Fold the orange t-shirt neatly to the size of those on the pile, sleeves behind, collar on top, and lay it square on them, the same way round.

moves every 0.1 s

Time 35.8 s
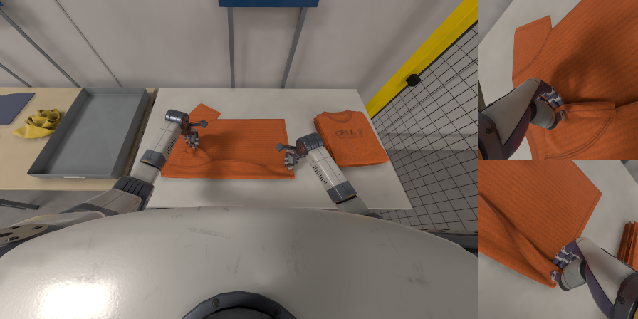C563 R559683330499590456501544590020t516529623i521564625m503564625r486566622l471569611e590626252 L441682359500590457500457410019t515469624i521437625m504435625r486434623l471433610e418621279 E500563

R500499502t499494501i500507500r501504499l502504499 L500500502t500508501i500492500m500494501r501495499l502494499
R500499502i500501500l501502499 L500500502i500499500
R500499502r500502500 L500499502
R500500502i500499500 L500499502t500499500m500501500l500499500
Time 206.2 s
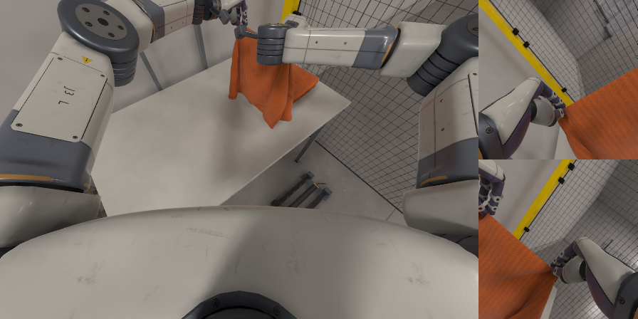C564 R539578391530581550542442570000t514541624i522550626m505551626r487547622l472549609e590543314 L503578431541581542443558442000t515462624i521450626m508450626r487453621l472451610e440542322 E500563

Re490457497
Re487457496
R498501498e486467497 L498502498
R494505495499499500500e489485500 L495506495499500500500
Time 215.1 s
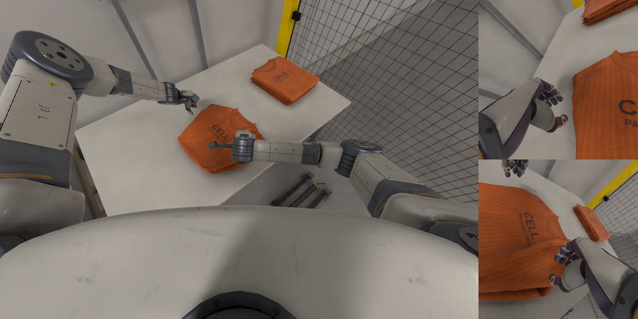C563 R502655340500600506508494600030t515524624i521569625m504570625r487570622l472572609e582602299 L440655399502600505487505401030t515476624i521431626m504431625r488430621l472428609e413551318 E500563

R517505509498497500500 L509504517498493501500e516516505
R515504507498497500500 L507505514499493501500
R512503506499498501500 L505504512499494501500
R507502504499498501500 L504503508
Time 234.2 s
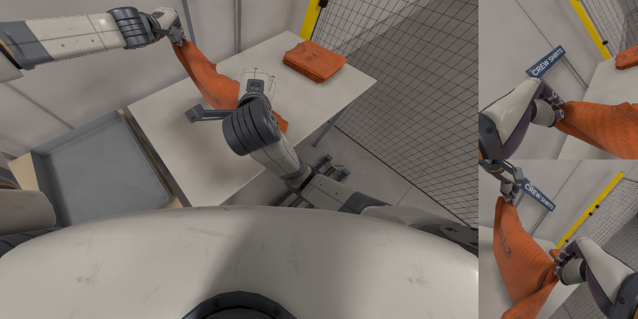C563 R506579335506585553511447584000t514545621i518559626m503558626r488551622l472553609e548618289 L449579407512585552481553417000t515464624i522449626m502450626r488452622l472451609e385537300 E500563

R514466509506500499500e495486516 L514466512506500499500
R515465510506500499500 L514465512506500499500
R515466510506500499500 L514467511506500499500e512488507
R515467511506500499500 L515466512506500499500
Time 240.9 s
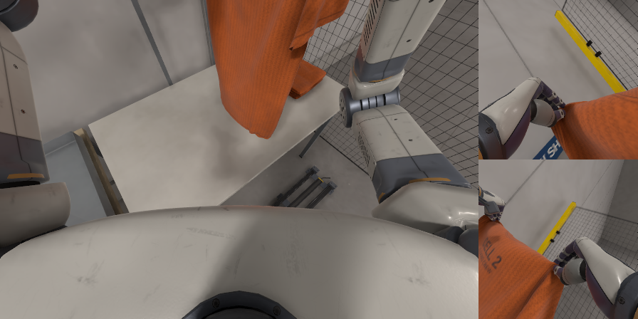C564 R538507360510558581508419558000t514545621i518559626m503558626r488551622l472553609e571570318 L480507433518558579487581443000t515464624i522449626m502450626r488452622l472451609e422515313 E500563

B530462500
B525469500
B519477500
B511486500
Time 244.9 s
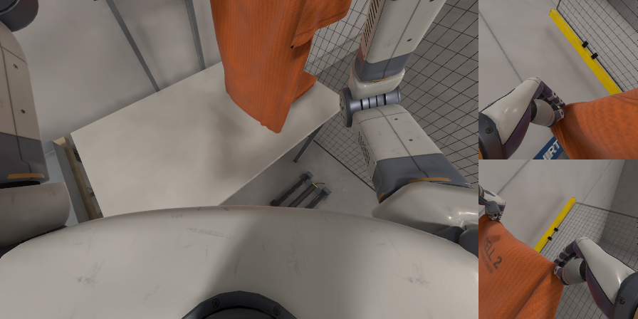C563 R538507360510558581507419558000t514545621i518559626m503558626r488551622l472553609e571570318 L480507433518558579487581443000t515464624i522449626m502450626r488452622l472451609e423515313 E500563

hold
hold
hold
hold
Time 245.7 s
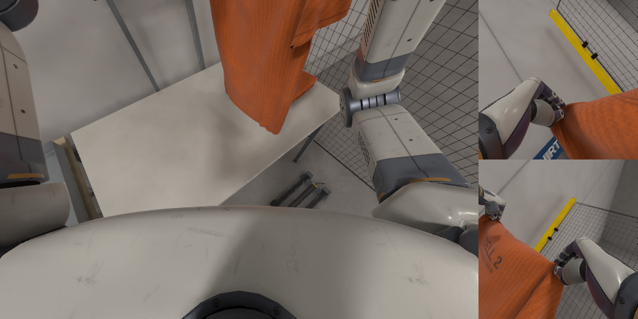C563 R538507360510558581507419558000t514545621i518559626m503558626r488551622l472553609e571570318 L480507433518558579487581443000t515464624i522449626m502450626r488452622l472451609e423515313 E500563

hold
hold
hold
hold
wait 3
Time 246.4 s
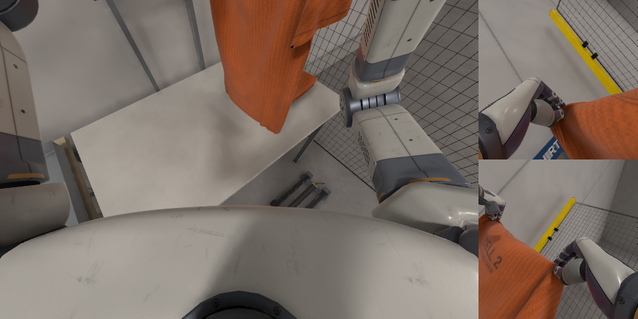C563 R538507360510558581507419558000t514545621i518559626m503558626r488551622l472553609e571570318 L480507433518558579487581443000t515464624i522449626m502450626r488452622l472451609e423515313 E500563

hold
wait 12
R498504498 L498504498
R495509496499500500500 L495509496499500500500
R492512495 L492513494
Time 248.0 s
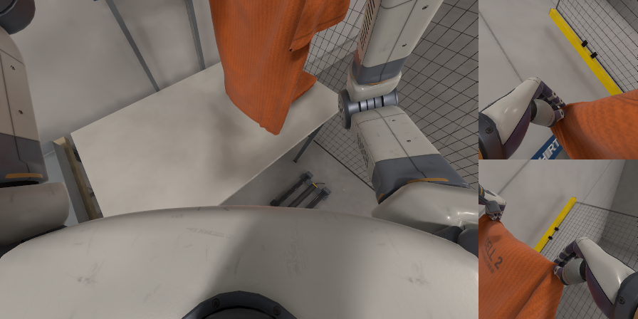C564 R537509359510559580507419558000t514545621i518559626m503558626r488551622l472553609e571571318 L479509432518559579487581443000t515464624i522449626m502450626r488452622l472451609e421516313 E500563

R490513494499500500500 L490513494499500500500
R490514493499500500500 L489515493499500501500
R490515492e503503498 L489515492499500501500
R489516491498500501500e508499499 L488516490498500501500
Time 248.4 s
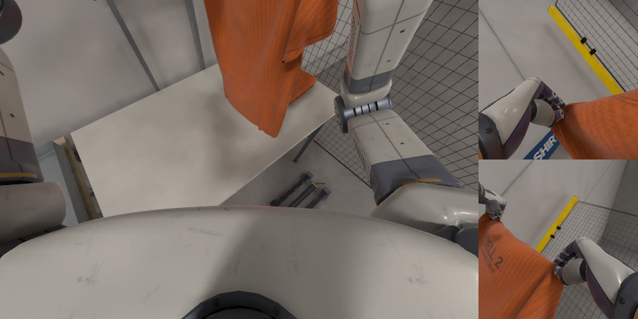C564 R533515356510560580507420559000t514545621i518559626m503558626r488551622l472553609e570574318 L475515429518560578486580442000t515464624i522449626m502450626r488452622l472451609e414519312 E500563

R487516490e503498499 L487515489
R485515488498500500500 L485515488498500500500
R482515486497500500500e486506502 L482516487497500500500
R481515486497500500500e463518499 L481516486497500501500
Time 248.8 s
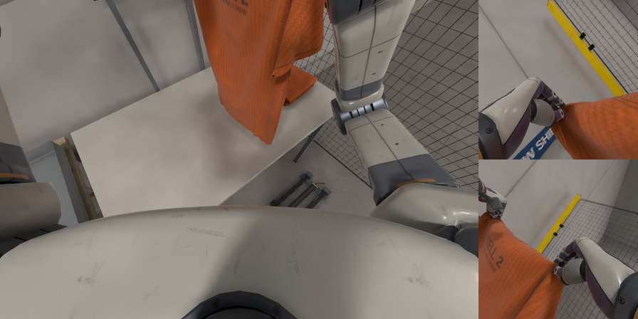C564 R527522351510562578508422562000t514545621i518559626m503558626r488551622l472553609e569575318 L468522424517563576486578439000t515464624i522449626m502450626r488452622l472451609e405521309 E500563

R481516485497500500500e442532494 L481516486497500501500
R481517485497500500500e438535488 L482516485
R482517485497500500500e448529485 L482517485497500500500
R483518486497500500500e459524484 L483518486497500501500
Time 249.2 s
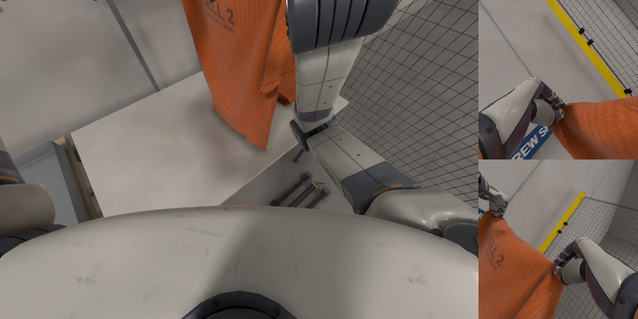C564 R519529345509565575508424565000t514545621i518559626m503558626r488551622l472553609e547587314 L461529418517565574486576436000t515464624i522449626m502450626r488452622l472451609e396524304 E500563

R485521487497500501500e466522482 L484520487496500501500
R487522488496501501500e474521483 L486522489496500501500
R488523490496501500500e482519484 L488523491496500501500
R489524492496500500500e489518485 L490524492496500501500
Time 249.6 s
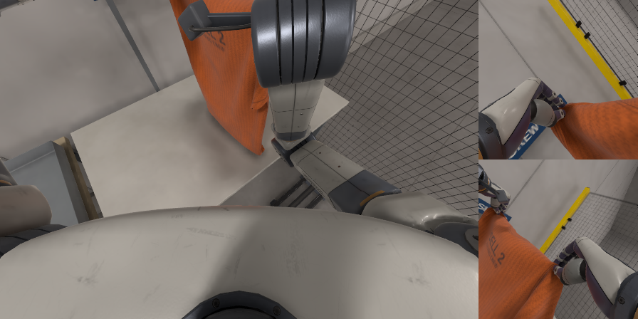C563 R514538341509569572509428569000t514545621i518559626m503558626r488551622l472553609e536596307 L455538413516569570485572432000t515464624i522449626m502450626r488452622l472451609e390526301 E500563

R490524493496500500500e494518485 L491524493496500501500
R492523494496500501500e497517486 L492524494496500501500
R494522495497500501500 L493523495497500501500
R495522496497500500500 L495522496497500501500
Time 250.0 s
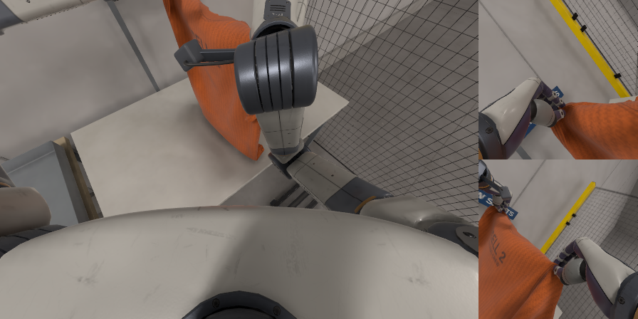C563 R510548338508572568509431572000t514545621i518559626m503558626r488551622l472553609e535603301 L452548411515573567484569429000t515464624i522449626m502450626r488452622l472451609e386529299 E500563

R496520497497500500500 L496520497497500501500
R496519497496500500500e505510492 L496519497497500501500e497502498
R497517497e506508494 L496516497498500500500
R497515497498500500500e506508495 L497515497498500500500
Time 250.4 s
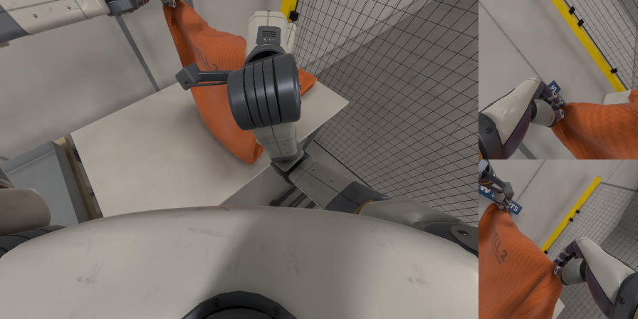C563 R509555337509575565509434575000t514545621i518559626m503558626r488551622l472553609e537608297 L450555409514575564484566427000t515464624i522449626m502450626r488452622l472451609e385531298 E500563

R498512498498500501500e505507495 L498513498498500500500
R498507499 L499507499
L500503500
hold
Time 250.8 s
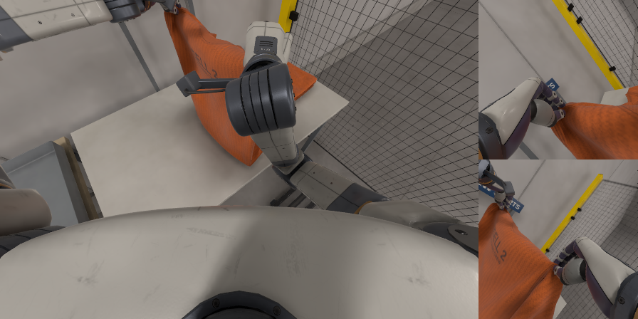C563 R508558337508576564510435576000t514545621i518559626m503558626r488551622l472553609e538610296 L450558409514576563484565426000t515464624i522449626m502450626r488452622l472451609e384533298 E500563

hold
hold
hold
hold
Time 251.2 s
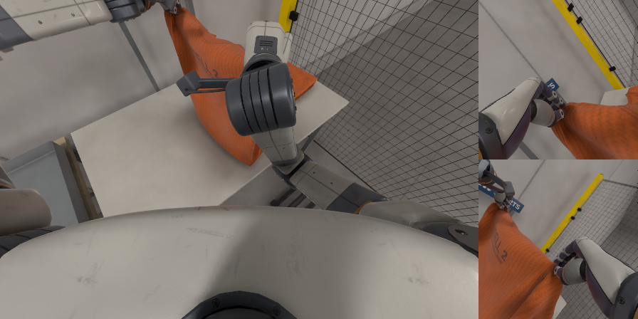C563 R508558337508576564510435576000t514545621i518559626m503558626r488551622l472553609e538610296 L450558409514576563484565426000t515464624i522449626m502450626r488452622l472451609e384533298 E500563

hold
hold
B497504500
B489514500
B479526500
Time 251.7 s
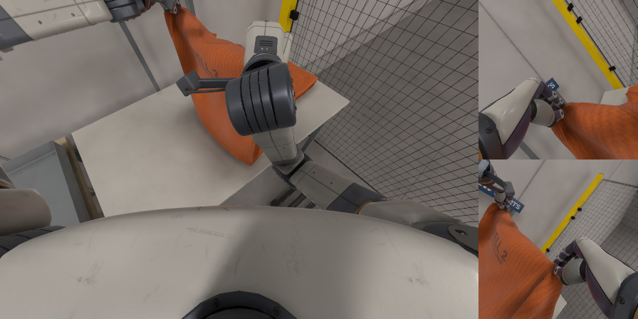C564 R508558336508577564510436576000t514545621i518559626m503558626r488551622l472553609e537610295 L450558409514576563483564425000t515464624i522449626m502450626r488452622l472451609e383533297 E500563

R495499496500500499500 L494498496500500500500 B470537500
B465543500
B464545500
R500499499 B465543500
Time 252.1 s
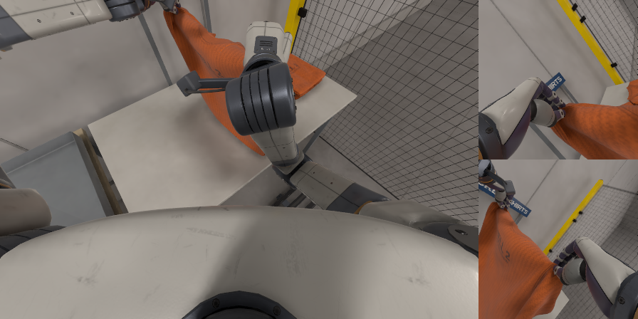C563 R508558337508576564510435576000t514545621i518559626m503558626r488551622l472553609e539610297 L450558409514576563484565426000t515464624i522449626m502450626r488452622l472451609e385532299 E500563

B470537500
B478528500
B488515500
hold
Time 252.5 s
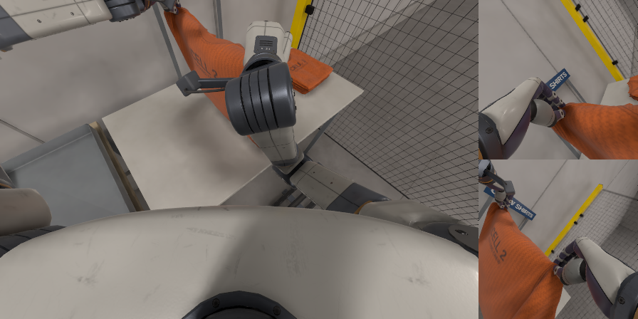C563 R508558337509576564509435576000t514545621i518559626m503558626r488551622l472553609e540610297 L450558409514576563484565426000t515464624i522449626m502450626r488452622l472451609e386532299 E500563

hold
hold
hold
hold
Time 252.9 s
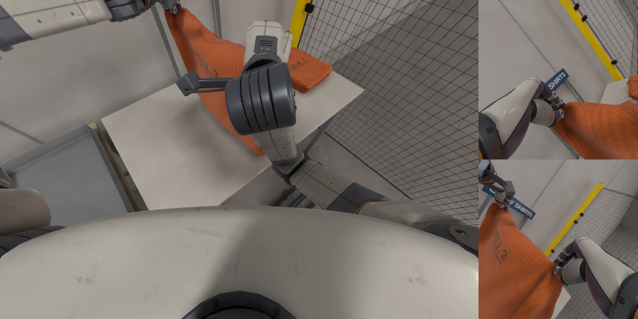C564 R508558336508577564510436576000t514545621i518559626m503558626r488551622l472553609e537610295 L450558409514577563483564425000t515464624i522449626m502450626r488452622l472451609e383532297 E500563

hold
hold
hold
hold
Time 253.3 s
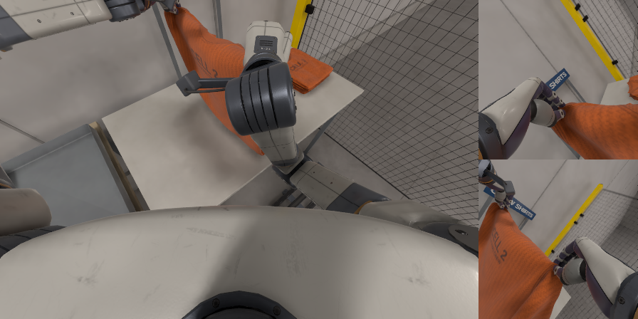C563 R508558337508576564510436576000t514545621i518559626m503558626r488551622l472553609e538610296 L450558409514576563483564425000t515464624i522449626m502450626r488452622l472451609e385532298 E500563

hold
hold
hold
hold
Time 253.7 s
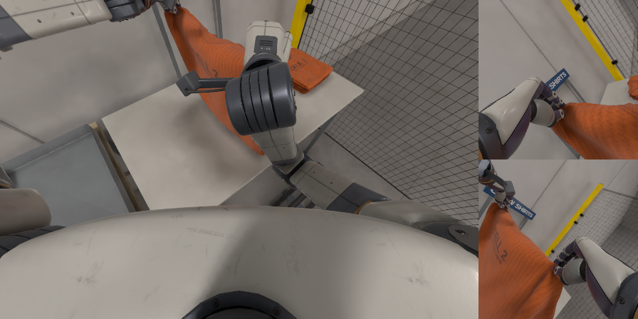C563 R508558337508577564510436576000t514545621i518559626m503558626r488551622l472553609e538610296 L450558409514576563483564425000t515464624i522449626m502450626r488452622l472451609e385532298 E500563

hold
hold
hold
hold
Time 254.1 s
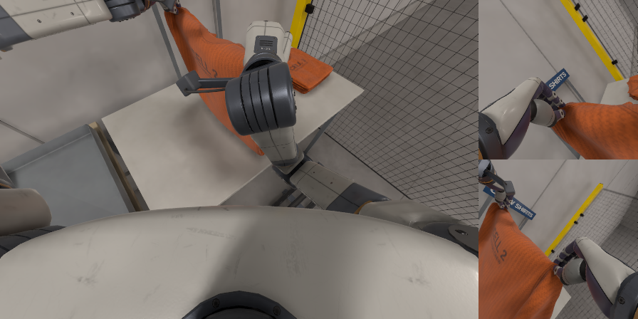C564 R508558337508577564510436576000t514545621i518559626m503558626r488551622l472553609e538610296 L450558409514577563483564425000t515464624i522449626m502450626r488452622l472451609e384532298 E500563

hold
hold
hold
hold
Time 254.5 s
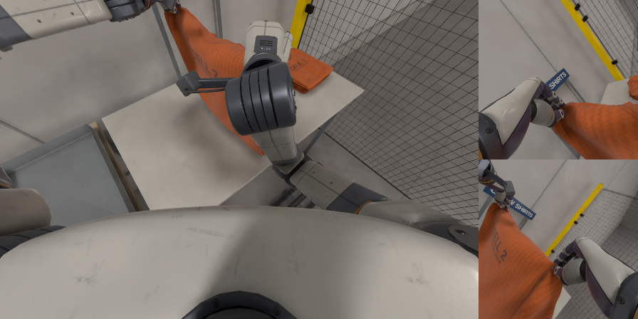C563 R508558337508577564510436576000t514545621i518559626m503558626r488551622l472553609e538610296 L450558409514576563483564425000t515464624i522449626m502450626r488452622l472451609e384532298 E500563

hold
hold
hold
hold
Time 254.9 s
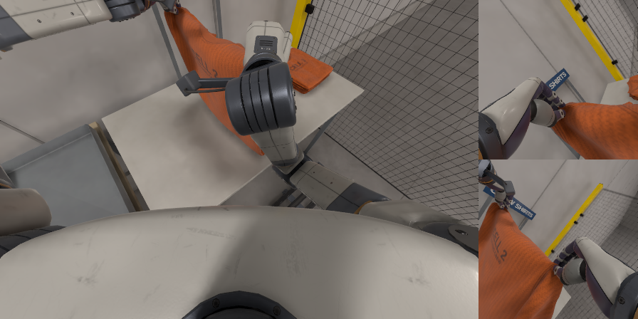C563 R508558337508577564510436576000t514545621i518559626m503558626r488551622l472553609e538610296 L450558409514576563483564425000t515464624i522449626m502450626r488452622l472451609e384532298 E500563

hold
hold
hold
hold
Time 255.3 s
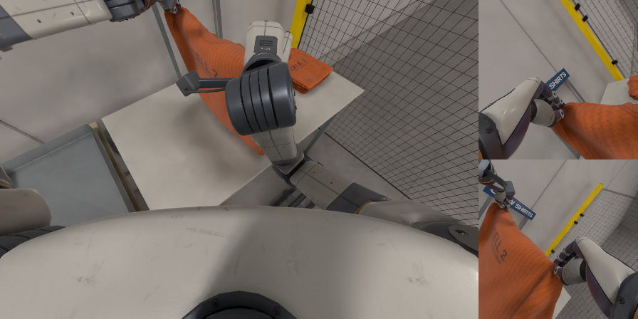C563 R508558337508577564510436576000t514545621i518559626m503558626r488551622l472553609e538610296 L450558409514576563483564425000t515464624i522449626m502450626r488452622l472451609e384532298 E500563

hold
hold
hold
hold
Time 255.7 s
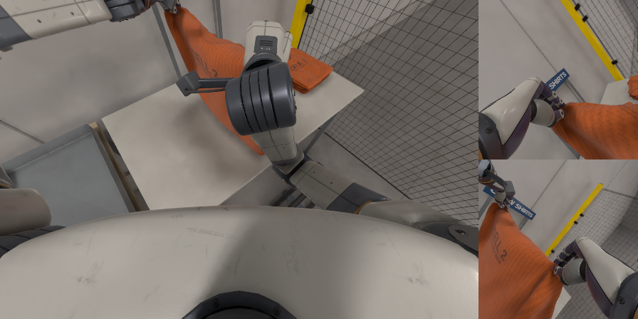C563 R508558337508577564510436576000t514545621i518559626m503558626r488551622l472553609e538610296 L450558409514576563483564425000t515464624i522449626m502450626r488452622l472451609e384532298 E500563

hold
hold
hold
hold
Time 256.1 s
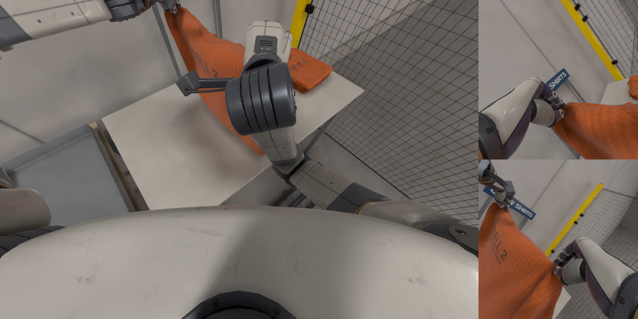C563 R508558337508577564510436576000t514545621i518559626m503558626r488551622l472553609e538610296 L450558409514576563483564425000t515464624i522449626m502450626r488452622l472451609e384532298 E500563

hold
hold
hold
hold
hold
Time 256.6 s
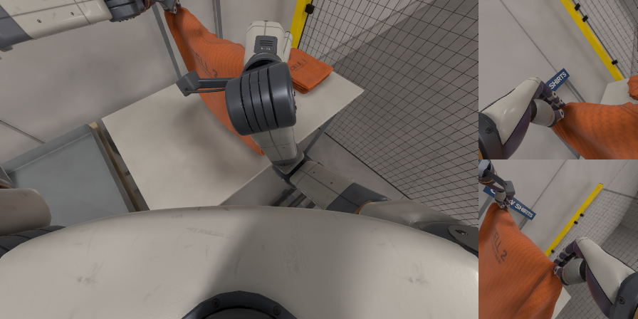C563 R508558337508577564510436576000t514545621i518559626m503558626r488551622l472553609e538610296 L450558409514576563483564425000t515464624i522449626m502450626r488452622l472451609e384532298 E500563

hold
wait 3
R503495502501500500500 L503495502501500500500
R506490505 L506489505
R509485507502500500500 L509485507502500500500
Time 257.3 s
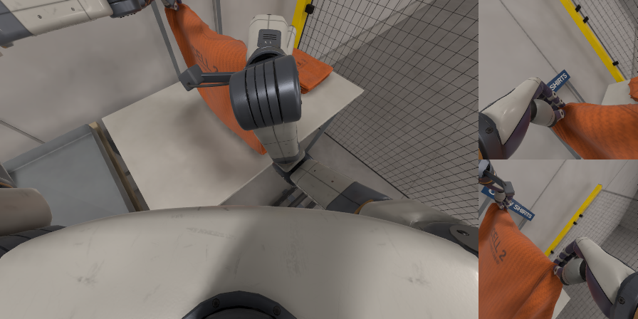C563 R510555338508576565510435575000t514545621i518559626m503558626r488551622l472553609e538609297 L451555410514576564483565426000t515464624i522449626m502450626r488452622l472451609e386532299 E500563

R511483507502500500500e506489513 L511483508502500499500
R512481508503500500500e509486515 L512481509503500499500
R513479509503500499500e511484516 L513478509503500499500
R514478511503500499500e512483516 L514477510503500500500
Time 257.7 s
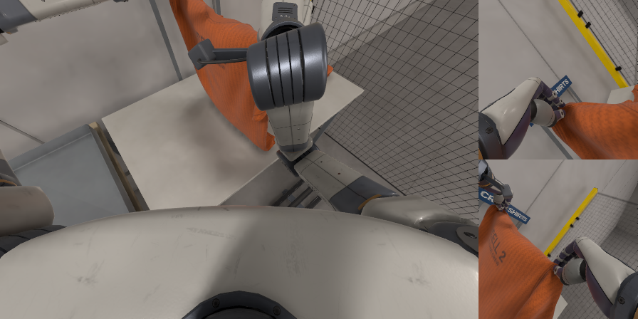C564 R514548341509573567509432573000t514545621i518559626m503558626r488551622l472553609e541604302 L456548414515573566484568428000t515464624i522449626m502450626r488452622l472451609e390529301 E500563

R514476511504500500500e515481517 L514476511504500500500
R515475512504500500500e518479518 L515475512504500499500
R516474512504500499500e523476519 L516474512504500499500
R517474512504500499500e524475517 L516473512504500499500
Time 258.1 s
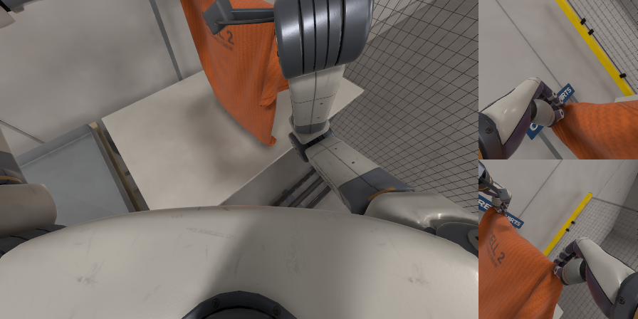C564 R521537347510570571508428569000t514545621i518559626m503558626r488551622l472553609e548595310 L462537419516570570485572432000t515464624i522449626m502450626r488452622l472451609e396525305 E500563

R517473512504500500500e519479513 L516473512504500499500
R516473512504500500500 L516473512504500499500
R516474512505500500500 L516474512505500499500
R515475512505500500500 L515475512505500499500
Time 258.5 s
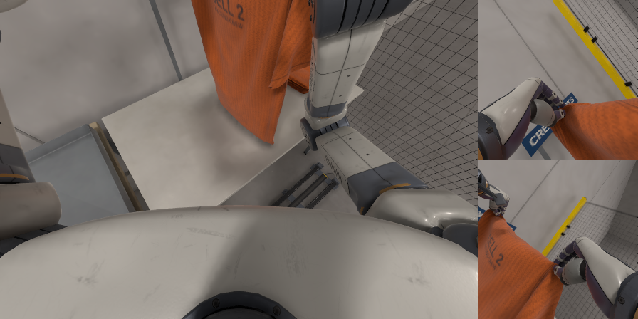C563 R527526352509565575508424565000t514545621i518559626m503558626r488551622l472553609e554587314 L469526424517565574486576436000t515464624i522449626m502450626r488452622l472451609e404522309 E500563

R515476512504500499500 L515476512505500499500
R514478510504500499500 L514477511504500499500e521491506
R514479510504500500500e517486505 L513478510504500500500
R513480509504500500500e525484505 L512479509504500500500
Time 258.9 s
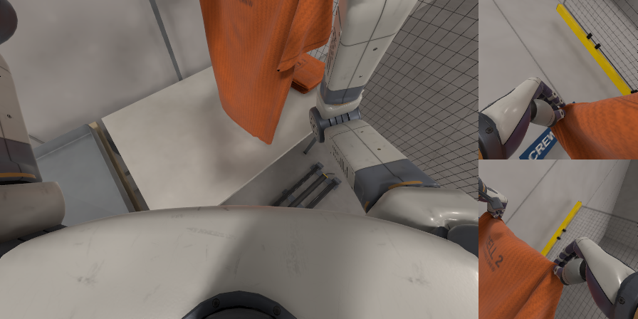C564 R533517356510562578508421561000t514545621i518559626m503558626r488551622l472553609e558582316 L475517429517561577486579440000t515464624i522449626m502450626r488452622l472451609e412519311 E500563

R512482508504500500500e528482504 L511482508503500499500
R510485507503500499500e527484503 L510485508503500499500
R508487506503500500500e524485501 L508487506
R504492503e515490500 L504492504502500500500
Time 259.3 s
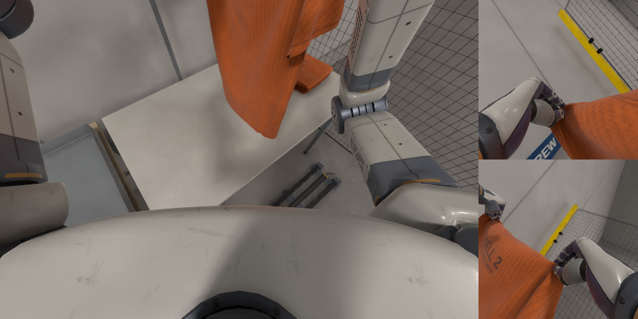C564 R537511359510558581508419558000t514545621i518559626m503558626r488551622l472553609e569575317 L479511432518559579487581443000t515464624i522449626m502450626r488452622l472451609e419517313 E500563

hold
hold
hold
R500500500
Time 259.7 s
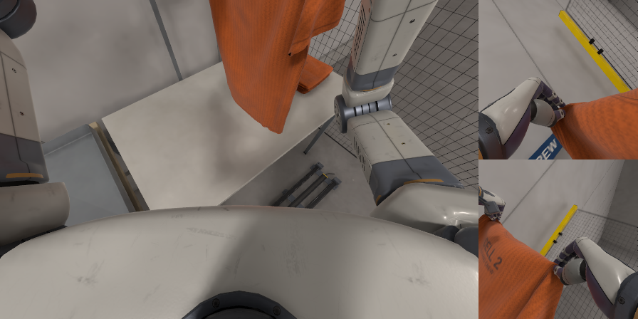C563 R537511359510558581508419558000t514545621i518559626m503558626r488551622l472553609e570574318 L479511432518558579487581444000t515464624i522449626m502450626r488452622l472451609e420517313 E500563

hold
B503496500
B510488500
B518478500
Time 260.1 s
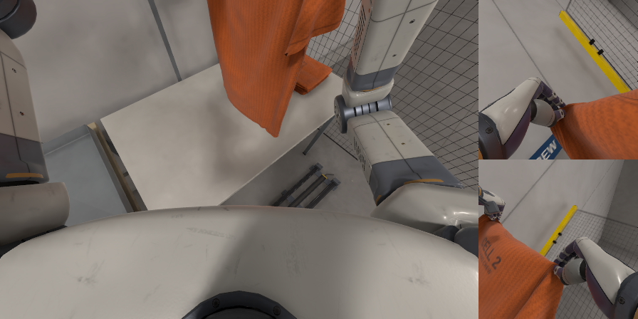C563 R537511359510558581507418557000t514545621i518559626m503558626r488551622l472553609e571574318 L479510432518558580487582444000t515464624i522449626m502450626r488452622l472451609e420518313 E500563

B525469500
B531461499
B536456499
B539452499
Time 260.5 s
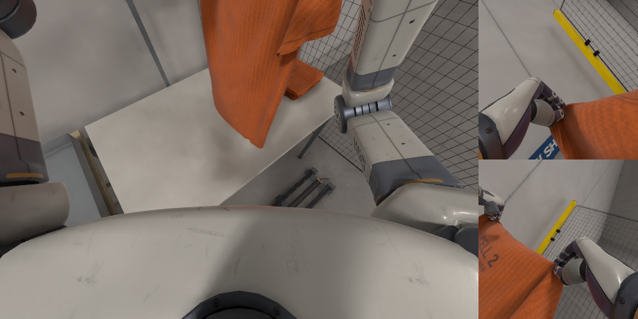C564 R537511359510558581508419558000t514545621i518559626m503558626r488551622l472553609e567574315 L479511432518558579487581444000t515464624i522449626m502450626r488452622l472451609e417518311 E500563

B542448500
B542448500
B541450500
B539452499
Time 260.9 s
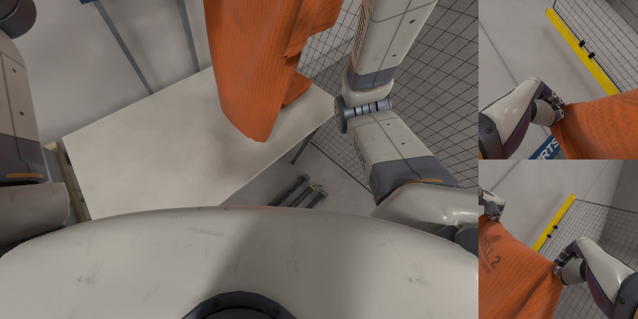C564 R537511359510558581508419558000t514545621i518559626m503558626r488551622l472553609e567574315 L479511432518558579487581443000t515464624i522449626m502450626r488452622l472451609e416517311 E500563

B535456499
B531462499
B524471500
R496498497500500499500 B517479500
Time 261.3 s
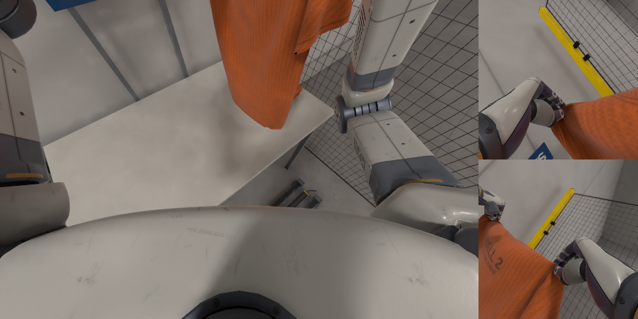C564 R537512359510558581508419558000t514545621i518559626m503558626r488551622l472553609e568574316 L479511432518558579487581443000t515464624i522449626m502450626r488452622l472451609e417517311 E500563

B509488500
hold
hold
hold
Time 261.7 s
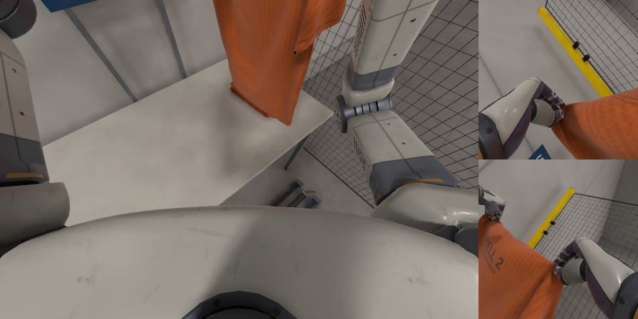C563 R537511359510558581507419558000t514545621i518559626m503558626r488551622l472553609e570574318 L479511432518558580487582444000t515464624i522449626m502450626r488452622l472451609e420518313 E500563

hold
hold
hold
hold
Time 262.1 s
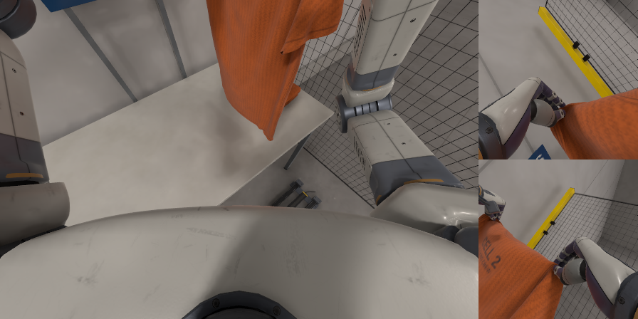C564 R537511359510558581507419558000t514545621i518559626m503558626r488551622l472553609e570574317 L479511432518558579487581443000t515464624i522449626m502450626r488452622l472451609e419518313 E500563

hold
hold
hold
hold
